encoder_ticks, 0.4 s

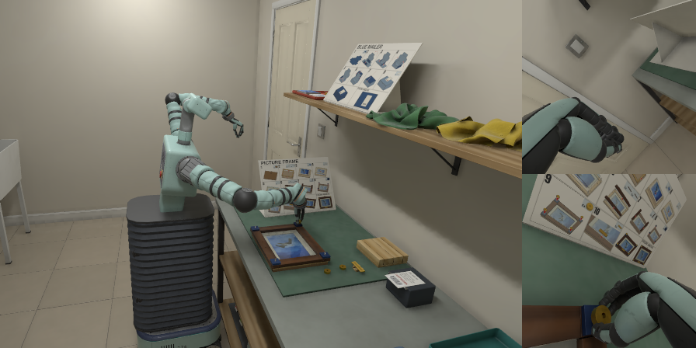R joints 56 76 -51 92 115 -58 -10, 549 -313 897, 0 -1 -100, 68 74 -1, 18, tips 11 24 104, 20 56 105, 5 55 104. L joints 36 140 -18 120 139 -53 35, 410 361 1156, 1 0 -100, -100 3 -1, 0, tips 12 -36 104, 20 -41 105, 6 -43 105. Torso joints 221. Base. Camera -104 -1666 1635, 30 90 -33, 95 -30 5
2686,2910,1470,3094,3358,1383,1930,18,11,24,104,20,56,105,5,55,104,2457,3642,1842,3419,3626,1447,2452,0,12,-36,104,20,-41,105,6,-43,105,221,0,0,2048

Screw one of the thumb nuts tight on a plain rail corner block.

2735,2932,1381,3282,2868,1280,2911,3,15,33,102,19,50,104,5,52,104,2457,3641,1842,3418,3625,1447,2451,0,12,-39,103,19,-40,105,6,-41,104,220,0,0,2048
